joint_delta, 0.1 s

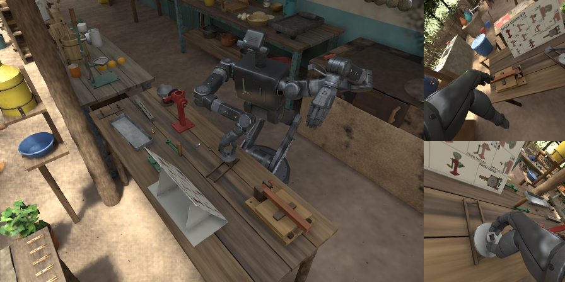R joints 99 -8 -94 83 64 -110 133, 479 92 70, 0 3 -100, 71 -71 -2, 23, tips 15 27 124, 25 66 125, 6 65 125, -10 41 57, -21 41 52. L joints 40 115 8 101 114 -86 14, 353 456 397, 0 0 -100, -100 0 0, 96, tips 15 12 123, 21 -106 124, 4 -106 125, -13 -107 122, -28 -104 102. Torso joints 183. Base. Camera 1367 759 1171, -56 -49 -67, -63 78 -5

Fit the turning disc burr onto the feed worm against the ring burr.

R554608519637556547550485t503529489i497485495m500488494r499501499l500501499 L500499499503499501502500t500500500 T501 B500500500
